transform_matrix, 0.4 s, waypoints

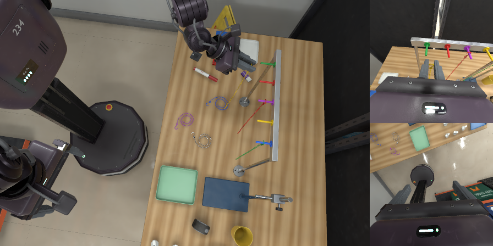R 380 -228 1365, 0 0 -100, 0 -100 0, 110. L 675 281 1192, 84 19 -50, 22 -97 0, 13. Base. Camera 615 -161 1873, -9 26 -96, 93 37 1
right matrix: 1.000 0.000 -0.001 0.380 0.000 -1.000 0.000 -0.228 -0.001 0.000 -1.000 1.365; gripper: 0.110
left matrix: 0.489 0.223 0.844 0.675 0.112 -0.975 0.193 0.281 0.865 0.001 -0.501 1.192; gripper: 0.013
base: 0.000 0.000 0.000

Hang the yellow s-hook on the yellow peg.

right matrix: 1.000 0.000 -0.003 0.380 0.000 -1.000 0.001 -0.230 -0.003 -0.001 -1.000 1.364
left matrix: 0.488 0.224 0.843 0.714 0.112 -0.974 0.194 0.135 0.866 0.000 -0.501 1.192; gripper: 0.000
